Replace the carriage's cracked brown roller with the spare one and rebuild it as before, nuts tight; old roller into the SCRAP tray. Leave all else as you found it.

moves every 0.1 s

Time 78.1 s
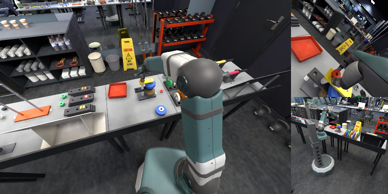C553 R494639397500600500467500594013t515527624i515566625m507543565e533545297 E511553

R500498499t500506499i500495499m500500499
R500499499t500501500i500501500m500500501
R500500499t500498500i500502500
Rt500496500i500504500
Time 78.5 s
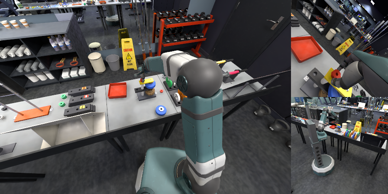C553 R494639397500600500467500594016t515525625i515568625m507543565e533545297 E511553

R503501501m500500501
R507501502500501500500i500501500m500500502
R509501500500502500500m500500505
R508500495m500500506
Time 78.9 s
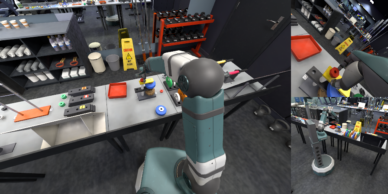C553 R496639397500600500469500595019t515523625i515570625m507543569e533545297 E511553

R500500492500499500500m500500506
R488500491500497500500i500501500m500500502
R482500497500497500500i500498500m500500502
R484500507i501495500
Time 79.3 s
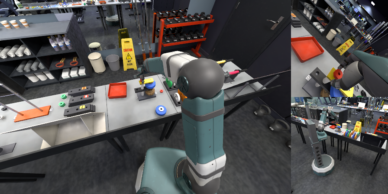C553 R492639396500600500466500594020t515523625i515572626m507543573e533545296 E511553

R496500514
R511501514500503500500
R518500504
R515500491500502500500t499505499i500500499
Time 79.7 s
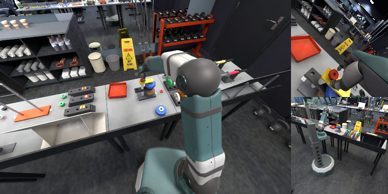C553 R496639399500600500468500595021t515521625i515570626m507543573e533546299 E511553

R503500485500500500500
R488499487500497500500t500501500i500501500m500501501
R483500496i500499500
R486500509500498500500
